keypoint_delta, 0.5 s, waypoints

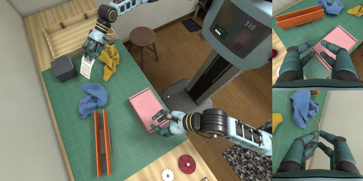R -255 539 437, -48 54 -69, -30 -84 -46, 0, tips 18 -2 130, 19 9 130, -19 7 130, -19 -5 130. L 65 570 108, -68 72 13, 20 0 98, 14, tips 18 15 131, 19 -15 131, -19 -15 131, -19 15 131. Base. Camera 731, -4 91 41, 100 4 0

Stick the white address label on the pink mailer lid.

R606503383624507471639500461t500509495i500486494m500487494r500513493 L542515524501500505499500496t500500500m500500500r500500500
